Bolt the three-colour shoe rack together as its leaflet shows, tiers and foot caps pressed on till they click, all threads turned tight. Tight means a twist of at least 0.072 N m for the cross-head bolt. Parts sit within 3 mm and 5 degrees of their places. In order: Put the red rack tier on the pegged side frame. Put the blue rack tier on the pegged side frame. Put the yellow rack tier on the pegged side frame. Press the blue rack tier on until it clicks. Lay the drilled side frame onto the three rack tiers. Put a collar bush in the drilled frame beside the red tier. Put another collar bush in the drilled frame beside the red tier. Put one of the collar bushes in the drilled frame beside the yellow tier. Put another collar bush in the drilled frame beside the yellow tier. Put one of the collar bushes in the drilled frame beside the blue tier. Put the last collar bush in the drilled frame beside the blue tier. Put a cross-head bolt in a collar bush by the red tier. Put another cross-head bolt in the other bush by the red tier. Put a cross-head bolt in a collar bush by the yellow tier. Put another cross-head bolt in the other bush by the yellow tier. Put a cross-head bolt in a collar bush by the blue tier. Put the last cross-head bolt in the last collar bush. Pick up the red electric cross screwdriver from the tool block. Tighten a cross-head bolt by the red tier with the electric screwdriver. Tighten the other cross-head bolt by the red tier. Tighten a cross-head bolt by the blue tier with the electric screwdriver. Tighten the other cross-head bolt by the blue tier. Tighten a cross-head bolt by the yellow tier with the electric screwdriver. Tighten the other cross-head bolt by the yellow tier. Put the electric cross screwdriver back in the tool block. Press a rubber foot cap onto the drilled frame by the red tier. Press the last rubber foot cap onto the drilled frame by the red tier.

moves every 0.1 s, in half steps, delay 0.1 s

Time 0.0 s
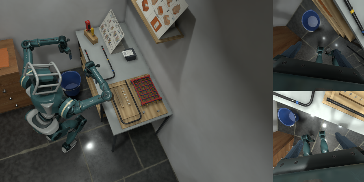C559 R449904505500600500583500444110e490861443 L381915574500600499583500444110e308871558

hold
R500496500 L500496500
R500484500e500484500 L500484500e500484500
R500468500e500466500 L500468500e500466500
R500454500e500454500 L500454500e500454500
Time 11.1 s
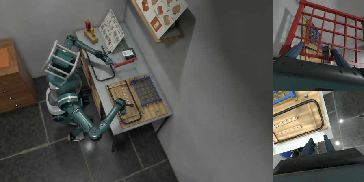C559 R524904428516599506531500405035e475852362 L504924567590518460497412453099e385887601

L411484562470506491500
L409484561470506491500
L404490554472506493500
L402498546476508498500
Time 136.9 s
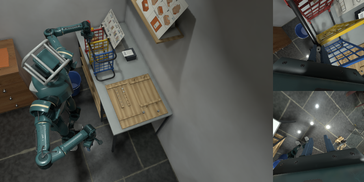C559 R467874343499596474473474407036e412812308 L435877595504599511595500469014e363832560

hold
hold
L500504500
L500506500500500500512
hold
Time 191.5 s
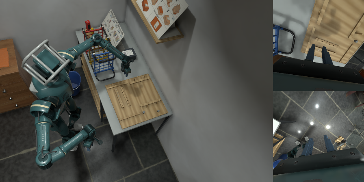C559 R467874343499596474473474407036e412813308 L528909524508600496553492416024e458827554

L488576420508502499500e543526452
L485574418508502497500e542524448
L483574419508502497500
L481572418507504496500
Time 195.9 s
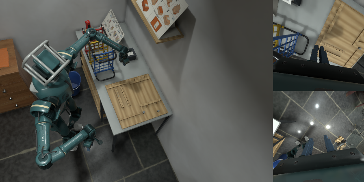C559 R467874343499596474473474407036e411813308 L522890547509599509558502419008e446820562

L471452601499496496500
L464456599499496496500
L459460598499494496500
L454462596498494494500
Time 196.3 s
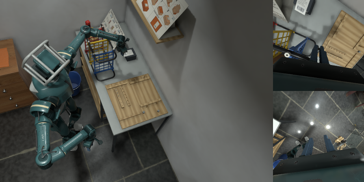C559 R467874343499596474473474407036e411813308 L515879568512599508560499420008e434821568

L447464594500494494500
L443462593503496495500
L440460590503496497500
L438460586504496499500
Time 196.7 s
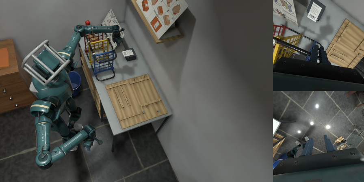C559 R467874343499596474473474407036e411813308 L503870591516598508563496423008e419825573

L433460584503496501500
L428462581501494504500
L424468576502494506500
L432484561502494506500
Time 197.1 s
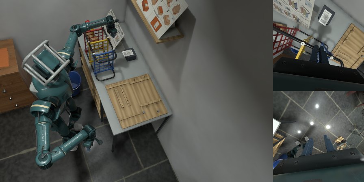C559 R467874343499596474473474407036e411813308 L488862608514598510566498425008e412827573

L446502546500496506500
L467520526
L485530511
L497522503
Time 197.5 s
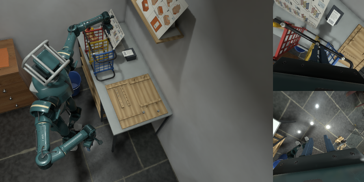C559 R467874343499596474473474407036e411813308 L480865614511599510567500426008e408828574

hold
hold
hold
L501502496
L501504496
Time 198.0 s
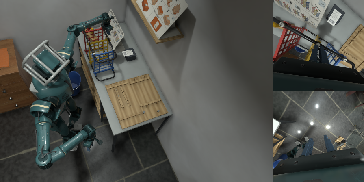C559 R467874343499596474473474407036e411813308 L480866614511599510567500426008e408829574

L499510496
L499516498
L500518500
L500516500
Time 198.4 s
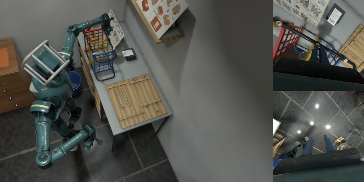C559 R467874343499596474473474407036e411813308 L480869614511599510567500426008e407829574

L500514500
L500512500
L500510500
hold
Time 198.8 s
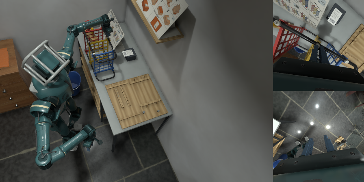C559 R466874343499596474473475407036e411813308 L480870613512599511568500426008e407829574

hold
hold
L499500503
L499492503
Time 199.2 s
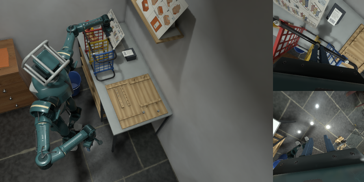C559 R466874343499596474473474407036e411813308 L480870614512599510567500426008e407829574

L501494502
L502500499
L500510500
L500514500
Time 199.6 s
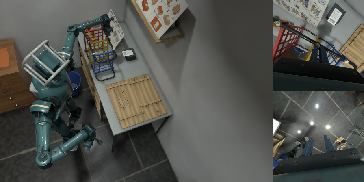C559 R467874343499596474473474407036e411813308 L480870614511599510567500426008e407829574

hold
hold
hold
hold
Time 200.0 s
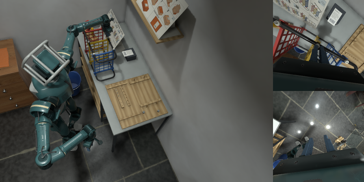C559 R466874343499596474473475407036e411813308 L480870614512599511567500426008e407829574

L499500503
L499492503
L501494502
L500502500
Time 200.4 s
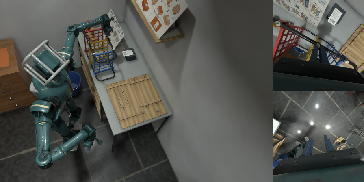C559 R467874343499596474473474407036e411813308 L480869614512599510567500426008e407829574

L499510498e499508498
L500512500
L500508500
hold
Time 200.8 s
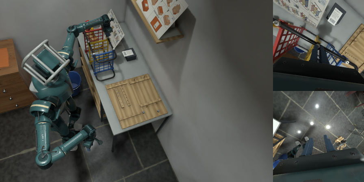C559 R467874343499596474473474407036e412813308 L479871614511599510567500426008e407830573

L500500500
hold
hold
L500508500
L500516500
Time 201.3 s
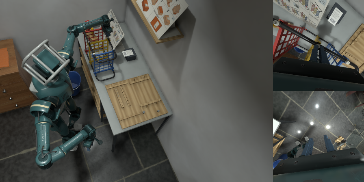C559 R467874343499596474473474407036e412813308 L480872614512599510567500426008e407830573

L500520500
L500518500
L500514500
L499510498500500500512
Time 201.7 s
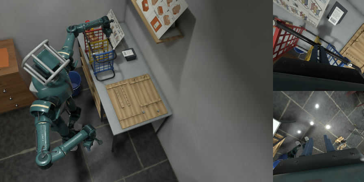C559 R467874343499596474473474407036e412813308 L480875614511599510568500426008e407830573

hold
L500502500
hold
L500496500
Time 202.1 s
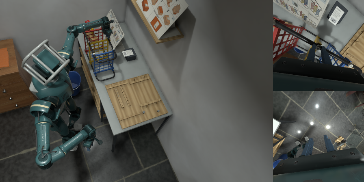C559 R467874343499596474473474407036e412813308 L479876614511599510568500426020e406830573

L502480499
L507464496500500500504
L522464484500502500500
L541476471501504502500
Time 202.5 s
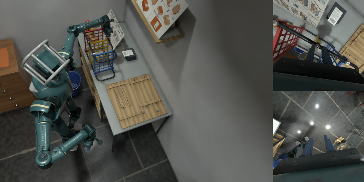C559 R467874343499596474473474407036e412813308 L481871613512599510567500426024e408829574

L562494454501506504500
L577510440501506504500
L580522431501508504500
L577530428499508504500
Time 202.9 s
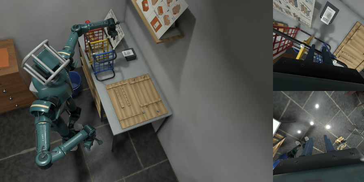C559 R467874343499596474473474407036e412813308 L494871603510599511564502423024e416825573

L572538425499506504500
L565544425497506505500
L560548423497506505500
L558550421499504504500e561488475
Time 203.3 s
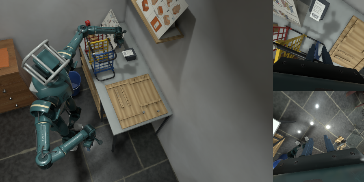C559 R467874343499596474473474407036e412813308 L509880587506599509560504420024e429822570

L553552419499504503500
L551550419499504503500
L546554417499506504500
L545554415501506504500
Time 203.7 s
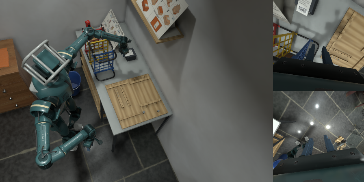C559 R467874343499596474473474407036e412813308 L521892568503600509557506418024e445821563

L540556413501504502500
L534556413501504502500
L523558412e547514465
L514560411500504500500e539512466
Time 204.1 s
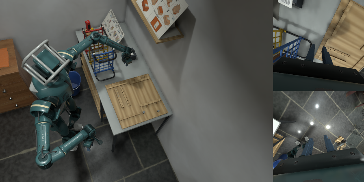C559 R467874343499596474473474407036e412813308 L528905549501600510555508417024e457824555

L501562411497504499500e529516473
L491564412e525518475
L483564413497500497500
L478562410
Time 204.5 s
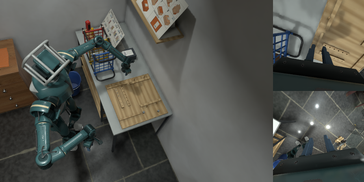C559 R467874343499596474473474407036e411813308 L527916532502600509553507416024e461827550

L472562412499500496500
L474560412498500494500
L474562412498500494500
L474562412498502494500e528526459
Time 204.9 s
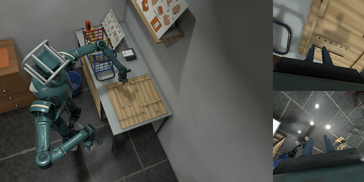C559 R467874343499596474473474407036e412813308 L521931512505600508554504416024e467833543

L476564415498502494500e527528455
L478564423496502495500e521534457
L483560444497502497500e516534461
L491548467e511530469
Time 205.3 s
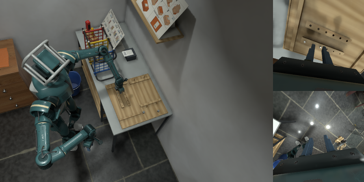C559 R467874343499596474473474407036e412813308 L516945496509599506553501415024e472840534

L497526486499500498500
hold
L500500500
hold
L500502500
